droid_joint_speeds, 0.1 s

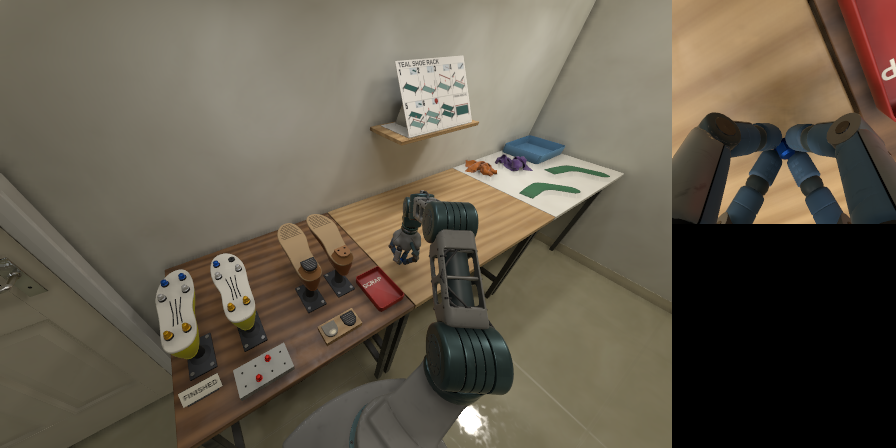R joints 75 -48 54 72 0 54 -51, 539 -379 49, 0 0 -100, 91 42 0, 15, tips 0 -16 157, 15 0 156, 0 18 157, -16 0 156. Torso joints 583. Base. Camera 18 130 795, 71 -30 -64, -39 -92 0

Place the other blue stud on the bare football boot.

[0.32, -0.51, -0.49, 0.73, 0.02, -0.18, -0.09, 1.00, 0.000, 0.000, 0.000, 0.000, 0.000, 0.000, 0.000, 0.000, 0.000, 0.000, 0.000, 0.000, -0.001, 0.000, 0.000, 0.00]
